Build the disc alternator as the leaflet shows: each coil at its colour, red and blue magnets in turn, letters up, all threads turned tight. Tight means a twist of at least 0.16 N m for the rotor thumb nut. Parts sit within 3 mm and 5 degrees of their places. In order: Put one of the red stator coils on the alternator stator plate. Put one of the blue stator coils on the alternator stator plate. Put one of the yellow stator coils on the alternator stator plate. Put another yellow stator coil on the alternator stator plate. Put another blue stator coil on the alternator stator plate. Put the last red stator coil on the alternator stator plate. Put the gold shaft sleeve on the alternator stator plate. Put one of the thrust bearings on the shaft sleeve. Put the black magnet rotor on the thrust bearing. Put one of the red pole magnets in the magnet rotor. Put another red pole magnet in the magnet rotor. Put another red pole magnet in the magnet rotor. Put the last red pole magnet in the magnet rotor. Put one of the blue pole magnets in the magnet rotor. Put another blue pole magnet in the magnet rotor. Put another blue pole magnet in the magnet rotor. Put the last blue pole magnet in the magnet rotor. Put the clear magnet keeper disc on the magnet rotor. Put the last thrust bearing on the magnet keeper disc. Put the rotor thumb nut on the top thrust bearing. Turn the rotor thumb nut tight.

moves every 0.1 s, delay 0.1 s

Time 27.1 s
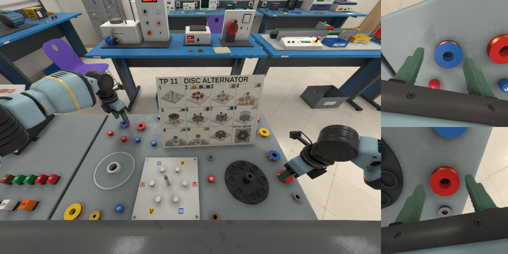C550 R593624296500600500592500538062e643555241 L414622365500600500586500450062e395551292 E500550

R500508500
R500511500
R500509500
R500504500500500500474
R500501500
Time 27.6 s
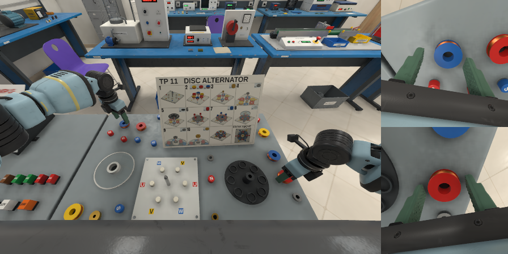C550 R593628296500600500592500538061e643556241 L414622365500600500586500450062e395551292 E500550

hold
hold
R500498500
R498485500
R493470500
R475466498
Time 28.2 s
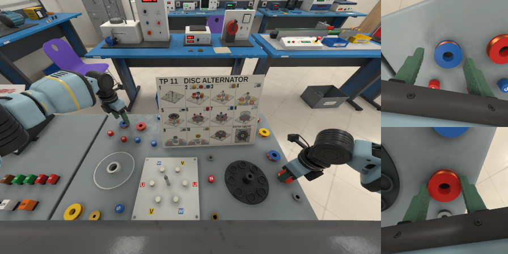C550 R592625296500600500592500538047e643556240 L414622365500600500586500450062e395551292 E500550

R456472496500499500500
R443483496500498500500e482517542
R439492496500497500500
R437497495500497500500
R437498495500497500500
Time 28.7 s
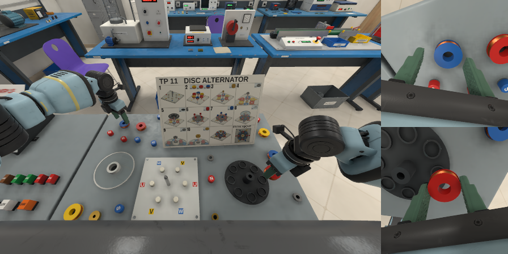C550 R569613294500600500591500541047e636561257 L414622365500600500586500450062e395551292 E500550

R437497495500497500500
R438497495500497501500e449514547
R438498494500497501500e447501545
R437497495500497501500e444492543
R437497495500497501500e440489538
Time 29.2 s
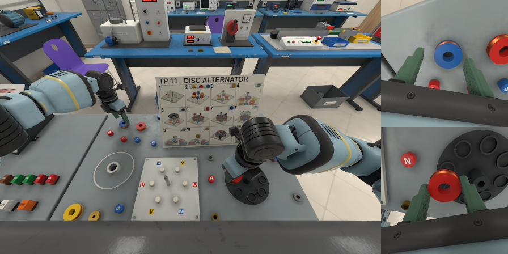C550 R535612291500600500589500546047e610570284 L414622365500600500586500450062e395551292 E500550

R438498495500497500500e438496530
R439501495e437502521
R443505495500498501500
R459513496
R478518498
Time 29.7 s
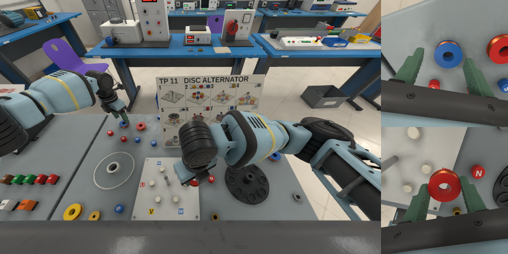C550 R502612289501600500587500550047e577569298 L414621365500600500586500450062e395551292 E500550

R492513499
hold
hold
hold
R501504502 L502504496
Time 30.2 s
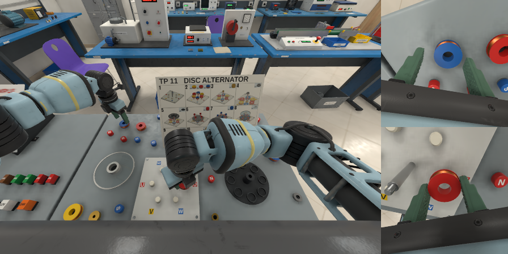C550 R496617288500600500587500550047e571572298 L414621365500600500586500450062e395551292 E500550

R501507503 L504507494
R501509502 L502507496
R500509500 L501505499
R500511499 L500508500
R500511500 L500511500
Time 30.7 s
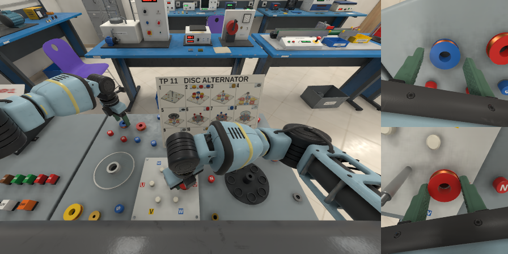C550 R496621289500600500587500550047e572574297 L415625363500600500586500450062e394552291 E500550

R500508501 L500509500
R500504500 L500505500
R500502500
hold
hold
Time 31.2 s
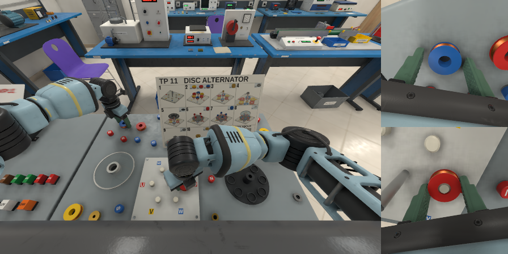C550 R496625289500600500587500550047e572575296 L415628363500600500586500450062e395554291 E500550

hold
R500500500500500500510 L500500500500500500475
R500500500500500500508
hold
hold
hold
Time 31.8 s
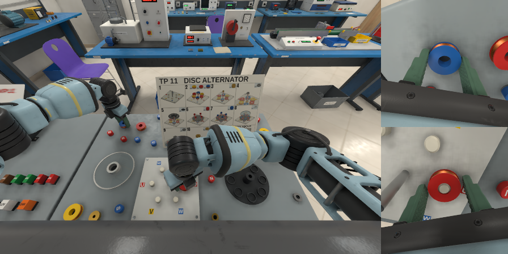C550 R496625289500600500587500550055e572575296 L415628363500600500586500450046e395554291 E500550

hold
R501492500 L502493498
R502479501 L506480494
R512470506500500500507 L515474484
R529470514500499499500 L528480470e482485490
R544479520500496499500 L538488460e483488489
R550491523500493500500 L542493456e487493491
